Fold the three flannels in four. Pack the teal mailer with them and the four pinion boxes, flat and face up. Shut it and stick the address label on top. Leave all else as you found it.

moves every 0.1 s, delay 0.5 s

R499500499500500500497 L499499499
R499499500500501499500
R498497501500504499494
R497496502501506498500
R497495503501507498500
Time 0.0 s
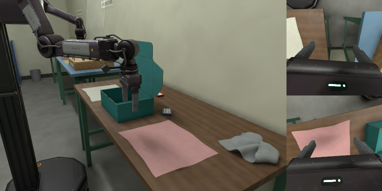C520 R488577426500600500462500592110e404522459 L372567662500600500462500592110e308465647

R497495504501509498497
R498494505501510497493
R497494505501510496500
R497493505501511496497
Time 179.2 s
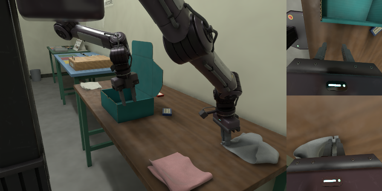C520 R585615417517599503482500598011e526510361 L485585454516598508586482548042e411504490

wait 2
R497497498 L500499499499500500503
R497492498501499500500 L501499499498500499505
R497486499501498499500 L501498498498500497500
R497482498501497499500 L500498498497500497505
R497479498501497499500e503502486 L500498498496499497500
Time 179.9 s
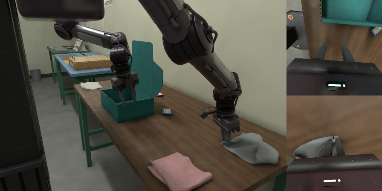C520 R585615417517598503482500598010e526511360 L485585454516598508586482548042e411504490

R497478499501497499500e504501487 L502497498496499496500
R497477500501497500500 L502497498495500496500
R498475500502496500500 L502497499495500496503
R498475500502496499500 L503497499495499496500
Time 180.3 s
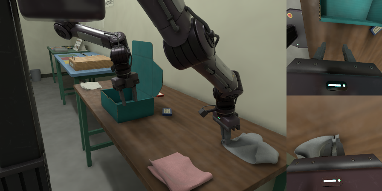C520 R584612417518598504480500598010e525513355 L486585454517598506585482549047e409502491

R497476500501496498500 L502497499494499495500
R497475500502496498500 L502497498494499495500
R496476500502495499500 L502496499494499495503
R496477500500494498500 L503496498493499495500
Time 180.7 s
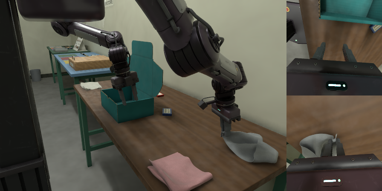C520 R583602417519598506475498597010e525515348 L487584454522598499584481551049e406499493

R496478500499493497500 L503496498493499494500
R495478499498492497500 L503495499494499494500
R494477499498491496500 L503495499493499494503
R494476500498490495500 L503495499493499494500
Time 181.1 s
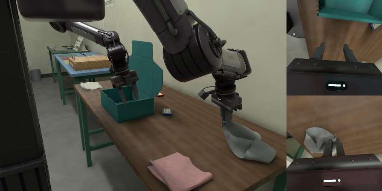C520 R582591418521597511469496595010e524516342 L488583454529595491582480554052e403495495

R493476500498488495500 L503496498493499494500
R492476499497487495500e503498499 L503495499493499494500
R492476499497487494500 L503495499492499494504
R493476500497486494500 L503495499492499494500
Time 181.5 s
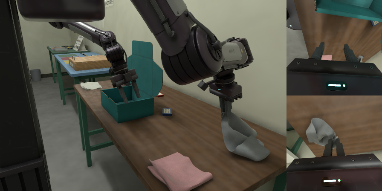C520 R580581418523596512459499591010e523517340 L490581453536591482579479557055e399490496

R491476500497485494500 L503495498493499494500
R491475500497485493500e496503504 L503495498493499494500
R490475499497485493500e491506507 L503495499492499493503
R490475500497485493500e485508512 L503494499492499493500
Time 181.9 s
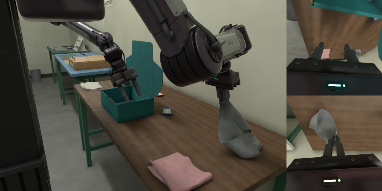C520 R577571418529595513443506582010e523517338 L491579453545585473577479561058e397486497

R490475501497485493500e473512518 L503494499493499494500
R490476501497486494500e465515523 L503495499493499494500
R490476500497486494500e464512522 L503495499493499494503
R490475499497487493500e468508520 L503494498493499494500
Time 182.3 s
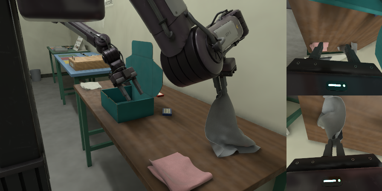C520 R574560419535592516427516567010e522518338 L493578453552577464574480564062e395484497

R491477498497488494500e475505516 L502495498493499495500
R495486497498493496500e487503503 L502497498496500497500
Re500502489 L501499499499500499500
Re504502483 L500499498
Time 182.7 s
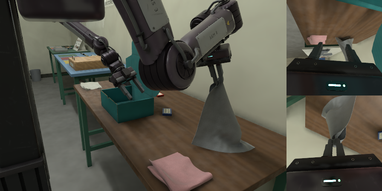C520 R570549420540589521416526548010e511523346 L494575453560567456571481568065e394483497

Re502502484
Re502502485
Re502501486
Re501500487
